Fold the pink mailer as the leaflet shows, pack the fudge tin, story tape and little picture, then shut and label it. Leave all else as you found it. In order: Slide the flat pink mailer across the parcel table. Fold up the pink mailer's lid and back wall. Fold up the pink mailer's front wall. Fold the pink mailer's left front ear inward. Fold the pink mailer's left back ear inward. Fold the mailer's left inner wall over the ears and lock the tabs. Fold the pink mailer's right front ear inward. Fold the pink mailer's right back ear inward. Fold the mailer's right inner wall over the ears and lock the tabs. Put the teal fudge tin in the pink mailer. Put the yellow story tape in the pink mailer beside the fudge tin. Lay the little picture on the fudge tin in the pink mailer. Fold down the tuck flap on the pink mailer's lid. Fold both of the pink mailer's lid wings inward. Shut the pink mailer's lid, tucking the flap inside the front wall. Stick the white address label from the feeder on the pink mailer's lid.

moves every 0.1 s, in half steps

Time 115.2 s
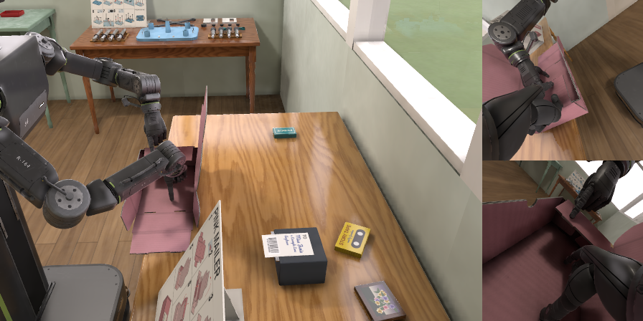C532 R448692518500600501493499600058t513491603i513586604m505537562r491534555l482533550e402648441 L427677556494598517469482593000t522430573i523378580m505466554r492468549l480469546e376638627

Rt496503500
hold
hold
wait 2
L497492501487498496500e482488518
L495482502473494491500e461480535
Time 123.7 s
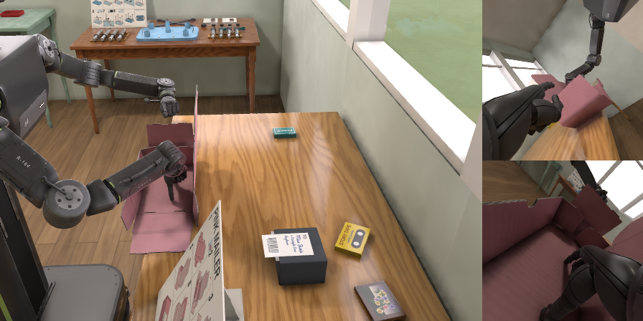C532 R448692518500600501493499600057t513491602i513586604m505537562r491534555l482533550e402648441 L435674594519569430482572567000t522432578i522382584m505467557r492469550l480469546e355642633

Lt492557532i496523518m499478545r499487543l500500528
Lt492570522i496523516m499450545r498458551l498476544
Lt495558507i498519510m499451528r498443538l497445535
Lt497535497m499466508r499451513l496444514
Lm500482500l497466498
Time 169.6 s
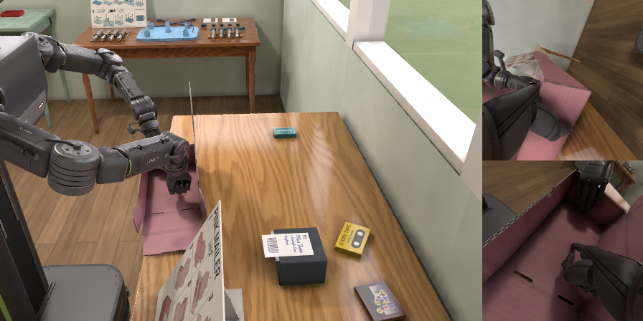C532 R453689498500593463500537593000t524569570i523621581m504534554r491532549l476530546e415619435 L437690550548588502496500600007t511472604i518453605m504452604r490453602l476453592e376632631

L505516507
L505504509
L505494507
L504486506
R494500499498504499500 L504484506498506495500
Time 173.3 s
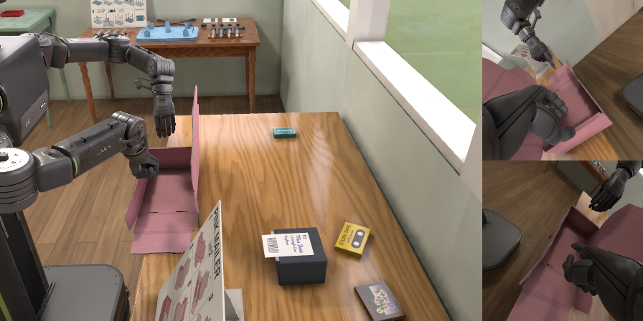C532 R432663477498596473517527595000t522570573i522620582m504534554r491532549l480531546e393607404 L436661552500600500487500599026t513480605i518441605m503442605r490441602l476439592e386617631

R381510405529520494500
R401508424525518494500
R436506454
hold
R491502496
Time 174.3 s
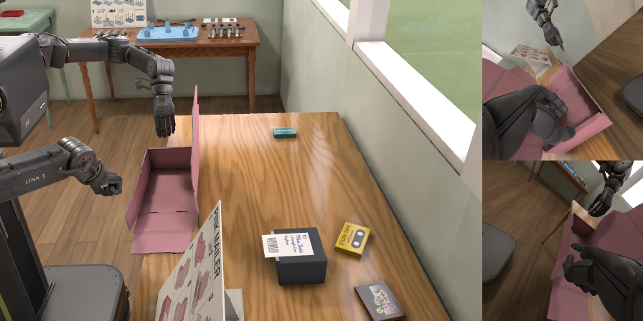C532 R415664464499599488527511595000t522570573i522620582m504534554r491532549l480531546e365604390 L436661552500600500487500599026t513480605i518441605m503442605r490441602l476439592e386617630

hold
R497500501
hold
hold
R497502496498498499500 L501504480500502500500t500505500i499495500m500494500r500494501l501495500
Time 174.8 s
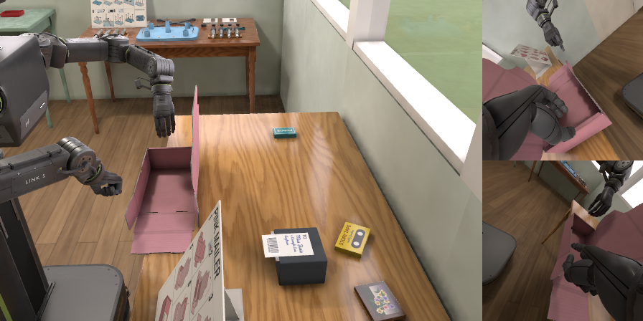C532 R415664464499599488527512595000t522570573i522620582m504534554r491532549l480531546e365604390 L436661552500600500487500599027t513480605i518441605m503442605r490441602l476439592e386617631

R497504492496496500500 L504508460500504500500t500511500i499489500m500489500r500489501l501490500
R497506488494496499500 L505512443500506500500t500516500i500484500m500484500r500486501l501487500
R496506485492496498500 L506514436500506500500t500518500i500482500m500482500r500484500l500486498
R495506487493494497500 L504516436500506500500t500519499i500485500m500482500r500482499l500487496
R494504488492494498500 L504518437500506500500t500516498i500486499m500484500r500483499l500489495
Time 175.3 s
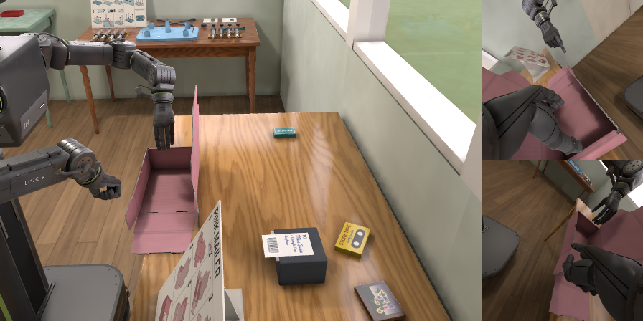C532 R415666461501599484524516596000t522570573i522620582m504534554r491532549l480531546e364604390 L438664541500600501491499600073t513503605i518419605m503418605r490418603l477420589e393620624

R494506488492494498500 L503522444498506499500i500490499l500491496
R494506488492494498500 L505528449498506499500t500505499l500495498e530514461
R496508489492494498500 L502536459
R496510489492494498500 L502542468500504500500l500499499
R496512489492494498500 L499548479
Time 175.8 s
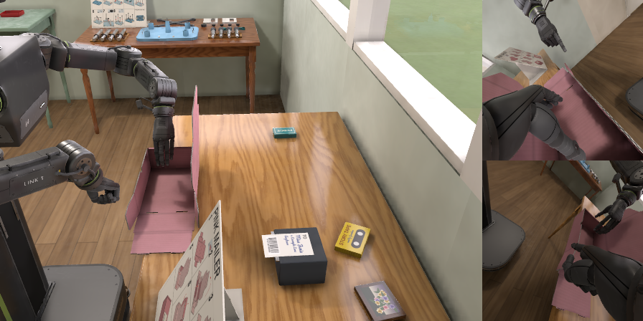C532 R414668458503598478520521596000t522570573i522620582m504534554r491532549l480531546e364604390 L439671531499600500495500600081t512511603i518412605m503410605r490410602l477413586e398623616

R496516489492496498500 L499552488
R495518491493496497500 L498552495
R495520493495496497500 L498552499
R495522496496496498500 L497552501
R497524496 L497552501
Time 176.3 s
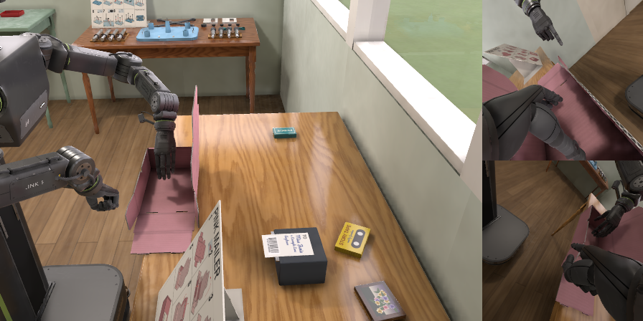C532 R414672456505597474518524595000t522570573i522620582m504534554r491532549l480531546e364605390 L439682530499600500495500600081t512511603i518412605m503410605r490410602l477412585e398628614

R498526499 L497546501
R498528499498500499500 L499538502
R497528501 L497530501
R497528501 L499526502
R497526501 L497522501
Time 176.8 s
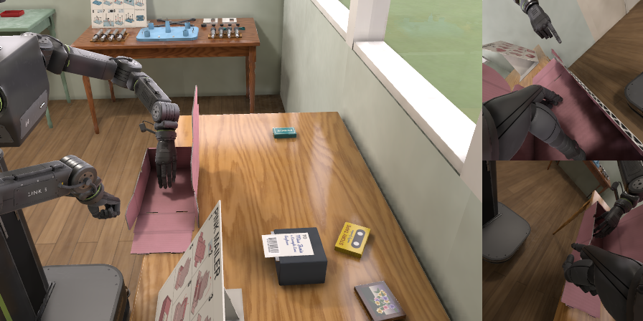C532 R414678456505596474518525595000t522570573i522620582m504534554r491532549l480531546e365607390 L439689530499600500495500600081t512511603i518412605m503410605r490410602l477412585e397632612

R499526502 L497522501
R499526502 L497520501
R499526502 L499518502
R497518501 L499512502
L497512501
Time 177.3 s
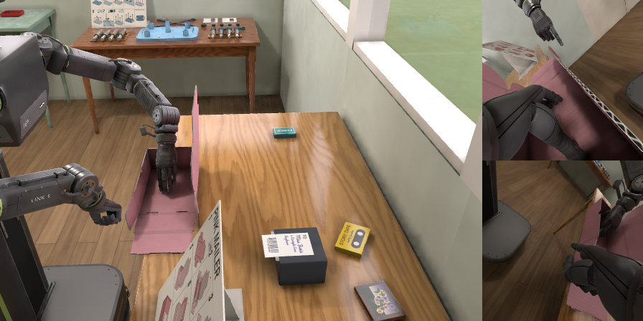C532 R414683456505596474518525595000t522570573i522620582m504534554r491532549l480531546e367608391 L439692530500600499495501600081t512511603i518412605m504410604r490410602l477412585e397634612

hold
hold
Lm500501502
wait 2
Lm499501502
R504498502
hold
Lt501499501
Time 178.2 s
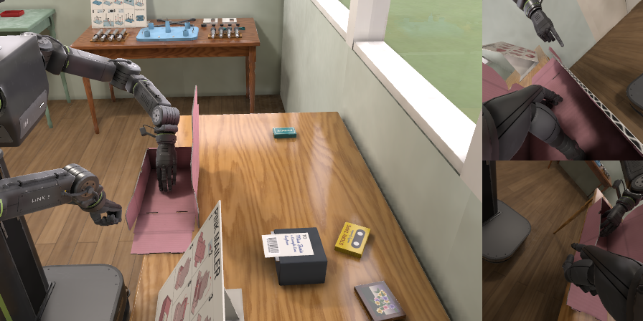C532 R414683456505596474518525595000t522570573i522620582m504534554r491532549l480531546e367609391 L439692530500600498495502600081t512511603i518412605m504410605r490410602l477412585e396634612

hold
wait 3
R502500501
R513500500 Lt500499500
R530498497
R550496493500498500500e532500511 Lm499500501
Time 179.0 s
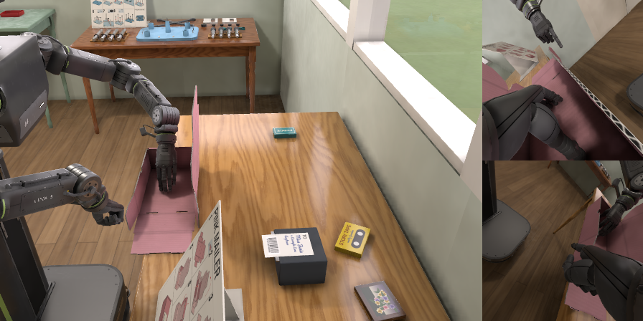C532 R416683456505596474518525595000t522570573i522620582m504534554r491532549l480531546e368609391 L439692530500600498495502600081t513510603i518412605m503410605r490410602l477412585e396634612

R566494492497496501500e544498515
R576492499493488501500
R579490507487480500500
R578488518485474499500i499500500 Lm499500502
R576490526486474498500
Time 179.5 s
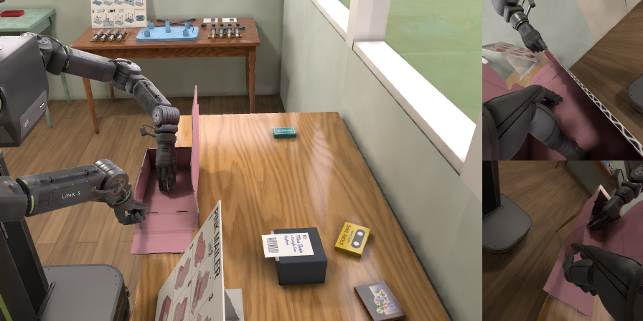C532 R431682456507595469508531595000t522570573i523620582m504534554r491532549l480531546e380610396 L439692530500600498495502600081t513510603i518412605m503410605r490410602l477412585e396635612

R569498536499480497500i499500500 Lt500499500
R562510546516486499500 Lt499500500
R549518555528492498500 Lt500501500m499500501
R537520562531494500500i499501499
R520516569529494499500
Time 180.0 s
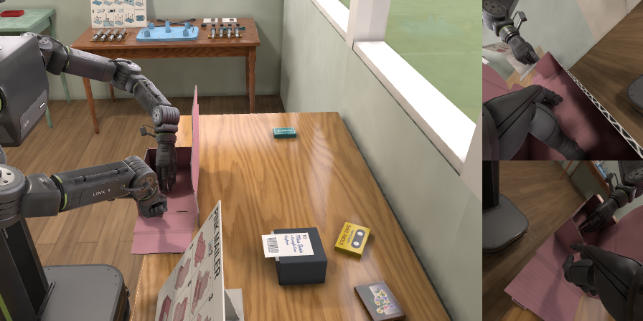C532 R443683466510597479498522598000t522570573i523619584m504534554r491532549l480531546e391614404 L439692530500600498495502600081t513511603i518412605m503411606r490410602l477412585e396635612

R505512573528492498500i499501499 Lm499499500
R486508575523492498500
R472506573519490498500e513514515
R455504565509490500500
R449500555501488498500
